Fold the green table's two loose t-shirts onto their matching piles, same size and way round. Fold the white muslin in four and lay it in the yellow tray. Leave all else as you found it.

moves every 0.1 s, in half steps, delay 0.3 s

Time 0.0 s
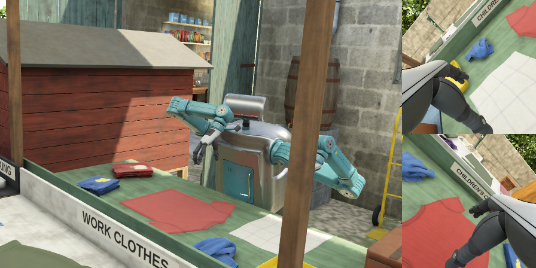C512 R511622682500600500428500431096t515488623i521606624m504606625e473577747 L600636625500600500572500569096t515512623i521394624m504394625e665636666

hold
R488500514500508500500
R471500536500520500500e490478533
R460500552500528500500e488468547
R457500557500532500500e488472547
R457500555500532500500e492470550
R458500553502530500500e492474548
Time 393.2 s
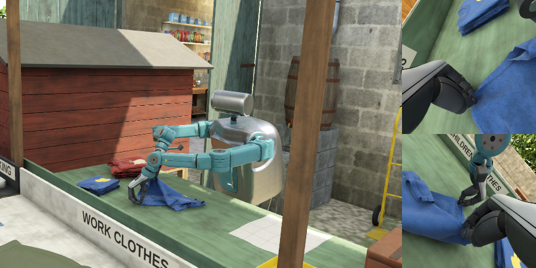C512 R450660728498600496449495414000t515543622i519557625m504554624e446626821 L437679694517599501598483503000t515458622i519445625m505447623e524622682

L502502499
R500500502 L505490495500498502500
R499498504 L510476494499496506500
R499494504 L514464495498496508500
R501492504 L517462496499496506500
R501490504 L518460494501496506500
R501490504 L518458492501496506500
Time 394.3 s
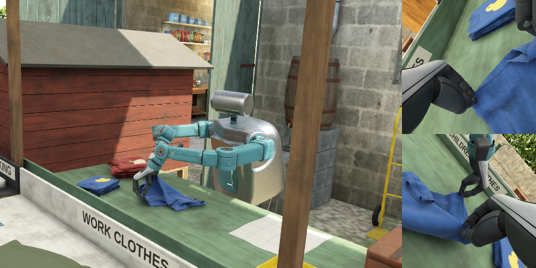C512 R450658729498600496449495414000t515543622i519557625m504554624e446625822 L442668692510599501599490508000t515458622i517445625m505448623e532618675

R504474501498498501500 L533448492499492506500
R504470501 L535446490501492506500
R504462499498498501500 L537442491501492506500
R504458499 L541440492499492504500i503517493
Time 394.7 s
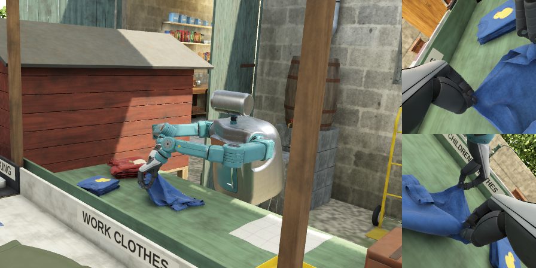C512 R450654729497600495449494414000t515543622i519557625m504554624e446623822 L447658691505600500599495512000t515458622i517445625m505447623e538612670

R506456499498498501500 L541440492499492504500
R505454497498496501500 L541440492499492506500e540470487
R505452497 L541440492499494506500t502479490i498518492m500505498
R504450499 L541440494499494504500
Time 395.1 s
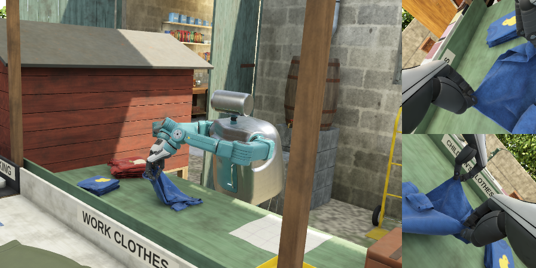C512 R451647729496600493450492414000t515543622i519557625m504554624e446620822 L455646689500600500598500518000t515458622i518446625m505447623e547608666

R504452499498498501500 L538440497499492504500
R503452497e503470497 L533440498499492506500
R503454497498498501500e503470495 L531444499499494504500
R503454497e506470493 L529444499499494504500
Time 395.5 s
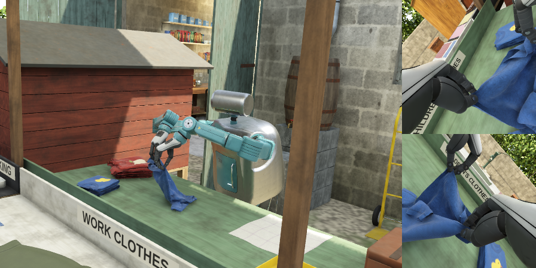C512 R452636729495600492452491413000t515543622i519557625m504554624e446615820 L464633687496600499597504523000t516458622i521446625m505449623e555602663

R503454497498498501500 L527444498499494504500
R503450497 L529442501499494504500
R503452497498498501500 L528444503500496502500
R503450497 L526444502500496502500
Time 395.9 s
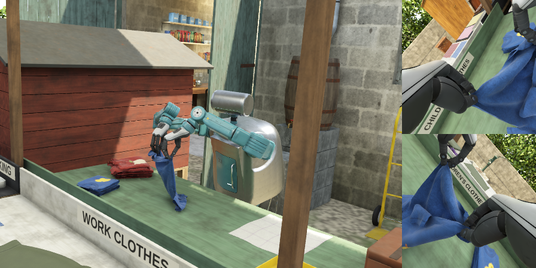C512 R453626728495599490453489412000t515543622i519557625m504554624e447608819 L471620686492600498596508528000t516458622i521446625m505449623e560597663

R503448497498500501500 L524444502499494504500
R503448497498500501500 L526446502497494503500
R501448494498498501500 L526444504497494503500e512472509
R501446494498498501500 L524444504499494504500e510470511
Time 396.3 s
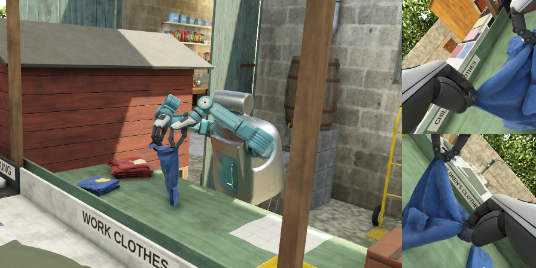C512 R453615727494599489454487412000t515543622i519557625m504554624e448603817 L477608687490599497594511532000t516458622i521446625m505449623e564593664

R501444496498498501500 L521444505499496504500e508474510
R503442495496498501500 L521444505499496504500e505474512
R501444494 L521446507500494502500
R499448494498500501500 L519450507500494502500
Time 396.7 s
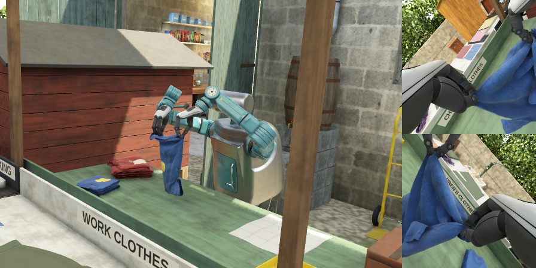C512 R454604726493599487455485412000t515543622i519557625m504554624e451597815 L482596687487599495592514536000t516458622i521446625m505449623e566587665

R501466496 L511468505
R502488500 L504490501498500501500
L498500500
L500500500500500500500
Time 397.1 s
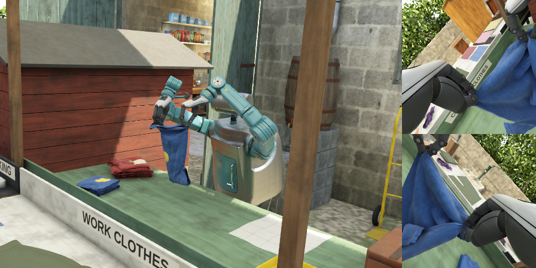C512 R454592725493599485456483412000t515543622i519557625m504554624e454590812 L486584688485599494590517539000t516458622i521446625m505449623e567582668

hold
L500500500
hold
hold
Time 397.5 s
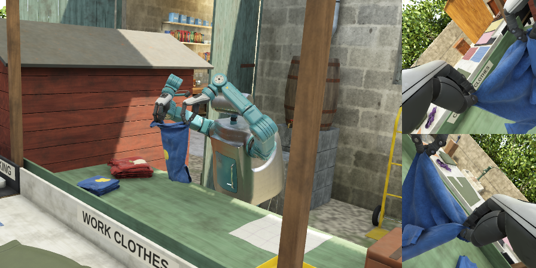C512 R454590725492598484456483412000t515543622i519557625m504554624e455589812 L487583689484598493590517539000t516458622i521446625m505449623e567581668

hold
hold
hold
hold
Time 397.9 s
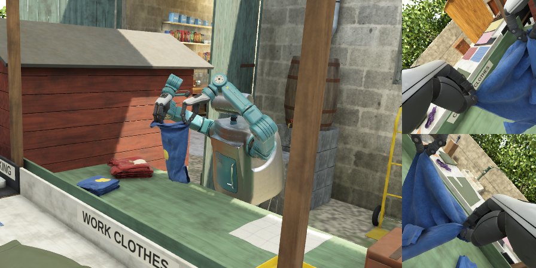C512 R454590725492598484456483412000t515543622i519557625m504554624e455589812 L487583689484598493590517539000t516458622i521446625m505449623e567581668

hold
hold
B496502504
B486507516
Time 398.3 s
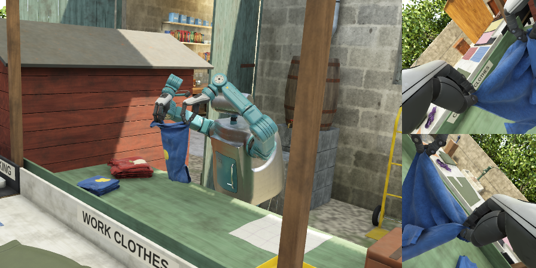C512 R454590725492598484456483412000t515543622i519557625m504554624e455589812 L487583689484599493590517539000t516458622i521446625m505449623e567581668

B472513532
B460519545
B453522552
B452522553
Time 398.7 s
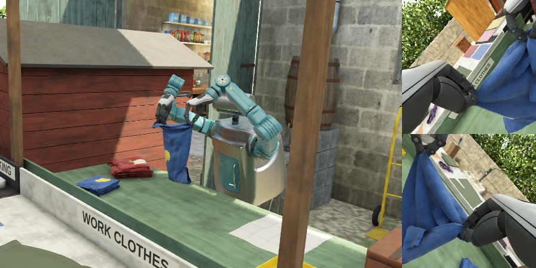C512 R460591721493598484459483410000t515543622i519557625m504554624e457589809 L494583686485599492589517542000t516458622i521446625m505449623e572581668

B457519548
B467515538
B480509523
hold
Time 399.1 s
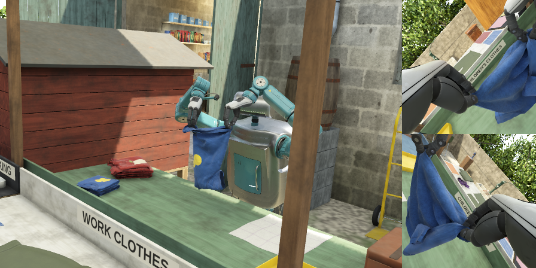C512 R498590707495598483474483405000t516543622i519557625m504554624e478589794 L537582678486598490581517556000t516458622i521446625m505449623e614581672

hold
hold
hold
hold
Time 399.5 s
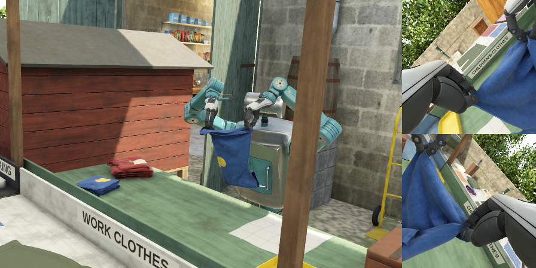C512 R511590704496598483479483404000t516543622i519557625m504554624e490589787 L552582677486598489578518560000t516458622i521446625m505449623e635581677

hold
hold
hold
hold
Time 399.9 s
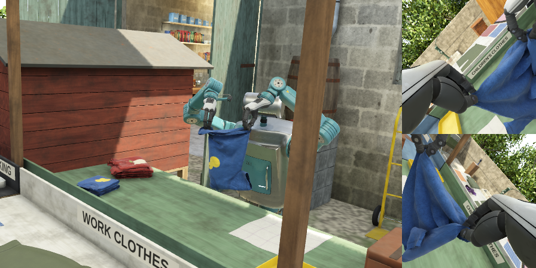C512 R510590704496598483479483404000t516543622i519557625m504554624e489589788 L551582677486598489578517560000t516458622i521446625m505449623e633581676

hold
hold
hold
R495500511500492500500 L494500507500502500500
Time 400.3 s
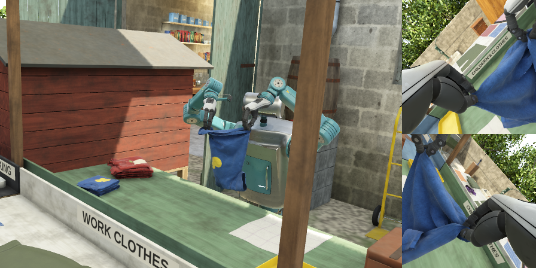C512 R510590704496598483479483404000t516543622i519557625m504554624e490589788 L551583677486598489578517560000t516457622i521446625m505449623e634581676

R491500520500484500500 L488498514500506500500
R487500526500480500500 L484498517500506500500
R489502526500480500500 L486500515500506500500
R489502526500480500500 L486500513500506500500
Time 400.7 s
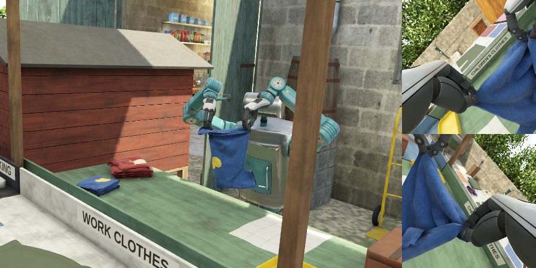C512 R510590705497598483483483403000t516543622i519557625m504554624e489590788 L551583677486598490579517559000t516457622i521446625m505450623e633581676

R490500524500480500500 L486498515500506500500t502479491
R490500524500480500500 L486498515500506500500
R491502527500480498500 L486498515500506500500
R489502526502482499500 L486500515500506500500t502479490i499519491m500505498
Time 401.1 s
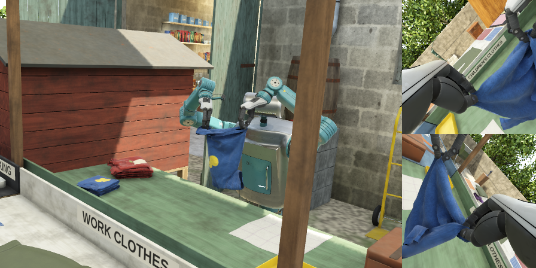C512 R508590711499598482498482402000t516543622i519558625m504554624e485593793 L547582681486599490581517556000t516457622i521445625m505450623e631581677

R488500524502482500500 L486500515500506500500
R490500524500480500500 L486498515500506500500i500520491
R490502524500480500500 L486498515500506500500
R489502526500480500500 L486500515500508500500
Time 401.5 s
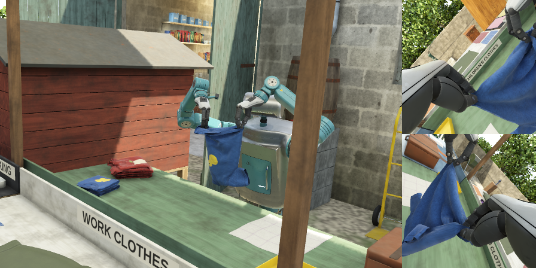C512 R506591716502598483512483402000t516543622i519558625m504554624e482596796 L544582684486599491584517552000t515457623i518444626m504450623e628580677

R490500524500480500500 L486500513500506500500
R490502524502482500500 L486498515500506500500i499520491
R489500526502482500500 L486498515500506500500t499478490
R489500526500480500500 L486498515500506500500
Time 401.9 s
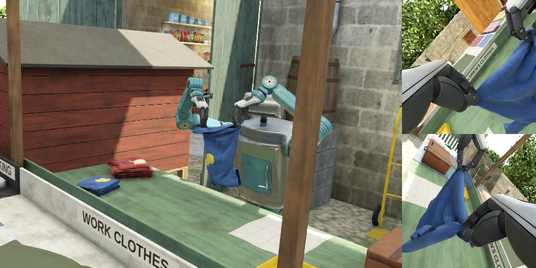C512 R504591722505598483527482405000t516543622i519558625m504554624e479599799 L541582687485599492586517548000t519457623i521445626m505452622e625579678

R490502524500480500500 L486500515500506502500
R490502524500480498500 L486500515500506502500i500521491
R490500524500480500500 L488500516500506500500e493494504
R490500524500482500500 L486498515500508498500m500503499e492492506
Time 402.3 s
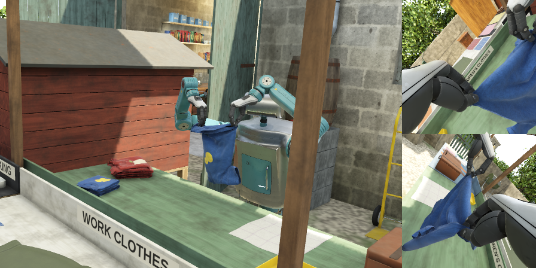C512 R502591727507598484540482410000t516543622i519558625m504554624e478601801 L538582691485599492588517544000t518457623i519444626m505452622e622579678

R490502524502482500500 L486498515500508500500
R490502524502480500500 L486498515500506500500t499477489
R490502522500482500500 L488500514502504500500i497521491
R494500515500488500500 L492500508
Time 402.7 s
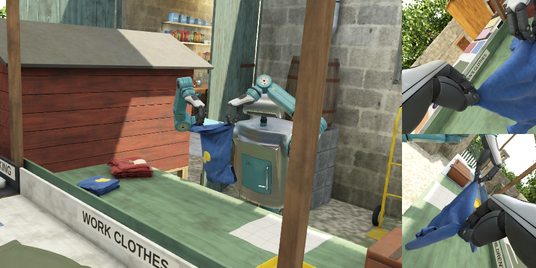C512 R500591733509598485553482417000t516543622i519558625m504554624e477603803 L535581694484599493590517539000t520457623i522445626m504453622e620578679

L497500503500502500500m500502499
hold
Li497521490
hold
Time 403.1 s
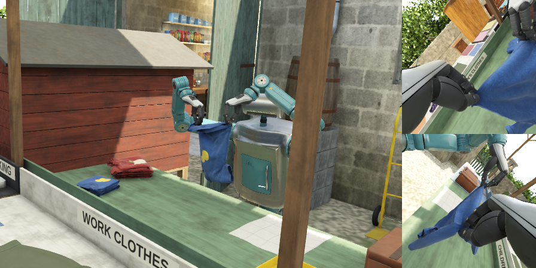C512 R498592737511598486562483423000t516543622i519558625m504554624e476604803 L533581697484599494591517537000t520458623i522445626m504453622e618577680

hold
hold
Li495521491
hold
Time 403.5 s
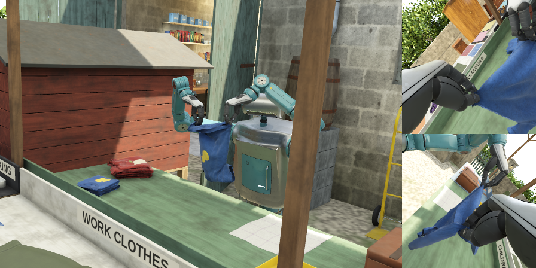C512 R498592737511599487562483423000t516543622i519558625m504554624e477604803 L533581697484599494592517536000t520458623i524446626m504454622e618577680

hold
Lt500476489i497522490m500502499
hold
hold
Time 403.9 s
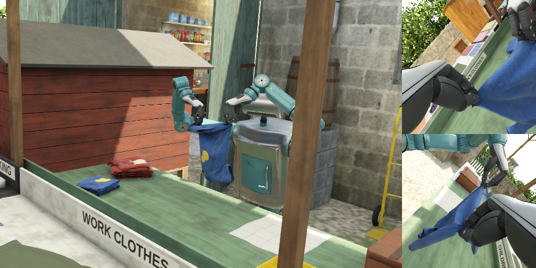C512 R498591737511599487562483423000t516543622i519558625m504554624e477604803 L533581697484599494592517536000t518457623i522445627m504454622e618577680

hold
hold
hold
hold
hold
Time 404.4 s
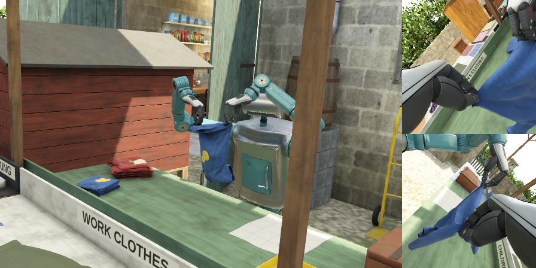C512 R498591737511599487562483423000t516543622i519558625m504554624e477604803 L533581697484599494592517536000t518457624i522445627m504454622e618577680

hold
R518506517500502500500 L518506519500502500500
R537514534500506500500e486516534 L534514537500506500500
R542518539500506500500 L539520541500508500500
R537520534500504498500 L533524535500506500500
R529524526500506498500 L524528527500506500500
R522526520500506500500 L519528521500508500500
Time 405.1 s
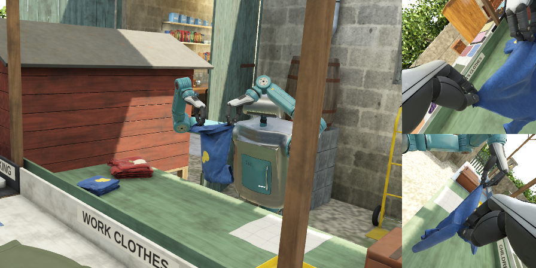C512 R502593740510599486560483422000t516543622i519558625m504554624e475605806 L537583700484599494592517534000t518457624i522445627m504454622e621578679

R515526514500506500500 L515528516500508498500
R508528508 L508530510500506498500
R500532500500506498500 L498536500
R492534492502508500500 L490540491502500499500
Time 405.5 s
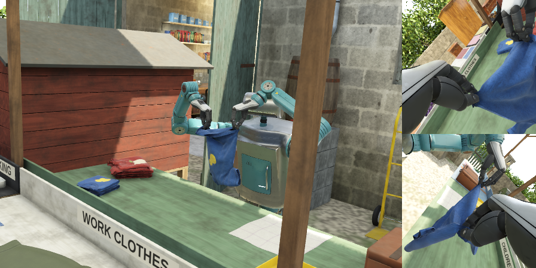C512 R509598746509599486556483419000t516543622i519558625m504554624e473610812 L543589707483598494594518530000t518457624i522445627m504454622e625581677

R485540484502506500500 L483544484502498499500e502516492
R479544478502506500500 L477548476500496498500
R472546472502508500500 L470550472
R466548469502508500500 L465554467500498498500
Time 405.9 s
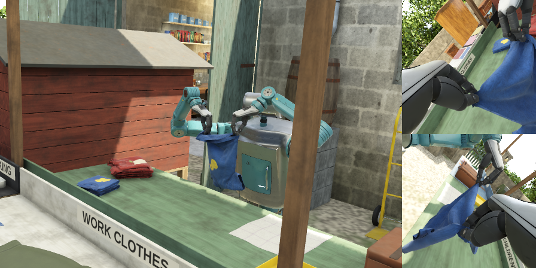C512 R509605746509599486552483417000t516543622i519558625m504554624e472614816 L543596707484599495595517527000t518457624i522445627m504454622e626585675

R465550467501508502500 L464556464500496498500
R465550467501508502500 L462554464500496498500
R467550467502506500500 L464554464
R467548467502506500500 L464554464500498498500
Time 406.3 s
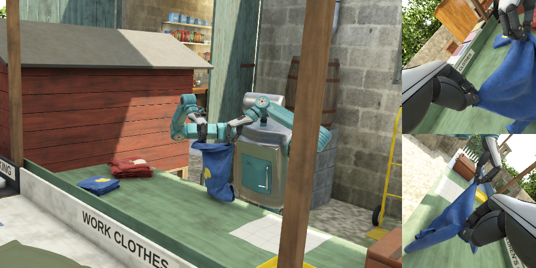C512 R503615741508599487548485414000t516543622i519558625m504554624e472620816 L537607701486599496594515529000t518457624i522445627m504454622e624590673

R469548468501508502500 L465552465500498498500
R468546470500510502500 L465550467500496498500
R468548470500510502500 L465552467500496498500e484516498
R468548470502510500500 L465552467501498496500e480518499
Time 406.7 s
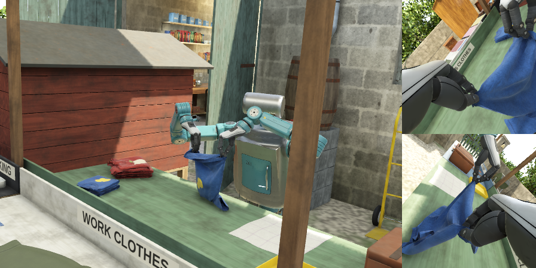C512 R495626733507599488544486411000t516543622i519558625m504554624e472625815 L528619694487599496594513532000t518457624i522445627m504454622e620596671

R468548470502510500500e504512493 L465552465501498496500e478524499
R467548467501510502500e504510493 L464552464
R467546467501508502500 L464550464500496498500
R467546467502508500500 L462550464501496496500
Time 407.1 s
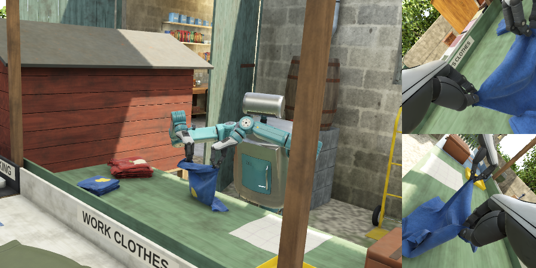C512 R488636727505599489537488408000t516543622i519558625m504554624e473630813 L521630686490599497594511534000t518457624i522445627m504454622e616601670

R467542467500510500500 L462548464
R465540467500510502500 L462548462500498498500
R462538464500510502500 L461546459501496496500
R458538461500512500500 L455544456
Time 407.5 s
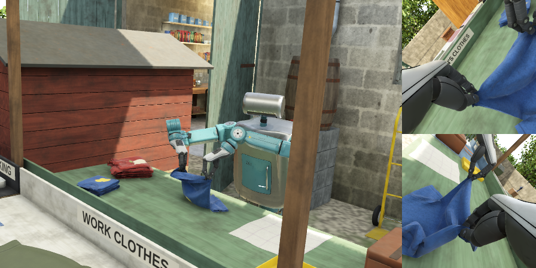C512 R481646720504599490531489406000t516543622i519558625m504554624e474632810 L513641678493600497593508536000t518457624i522445627m504454622e610606671

R455536456498512500500 L452544453501498496500
R453534456496512501500 L450542453501498496500
R455532458496512501500 L451540455501498496500e441514531
R460530461498512501500 L459538459501498496500
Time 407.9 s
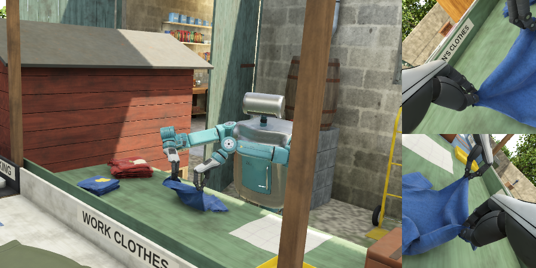C512 R473655712503599490524489403000t516543622i519558625m504554624e477634805 L504652670495600498592505538000t518457624i522445627m504454622e601612673

R470528470498512501500 L468534470500498498500
R480528481498512501500 L479536478500498498500
R492528492496508499500 L488532489
R498528500494504499500 L497530497
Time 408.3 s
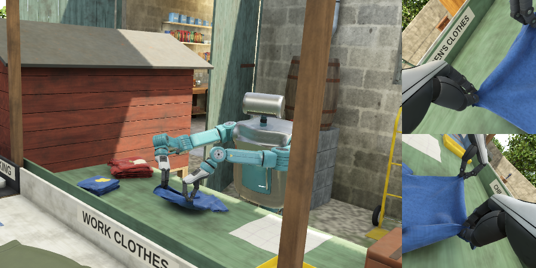C512 R463662703502599488515487402000t516543622i519558625m504554624e480634796 L494660660499600500592501539000t518457624i522445627m504454622e589616679

R501526504494502501500 L500530500498498500500
R506524508496502501500 L500528500
R510524511496504501500 L501526502
R513524514496504499500 L501526502
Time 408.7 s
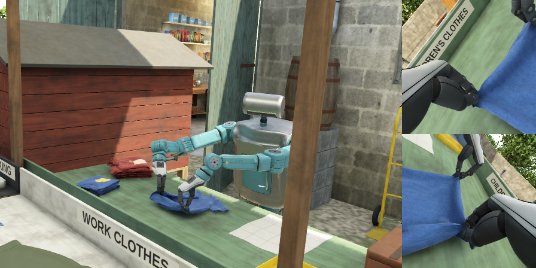C512 R461668700502599485509485402000t516543622i519558625m504554624e481637795 L491668657500600500592500540000t518457624i522445627m504454622e584620683

R520522519496502499500 L502524500
R523520524496502499500e491520543 L504520501
R517512516496500499500 L503512503
R507504506
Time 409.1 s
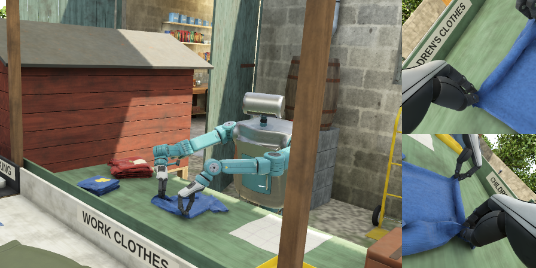C512 R462674702501598482507482402000t516543622i519558625m504554624e481643801 L491674658500600500591500540000t518457624i522445627m504454622e584623683

hold
hold
hold
hold
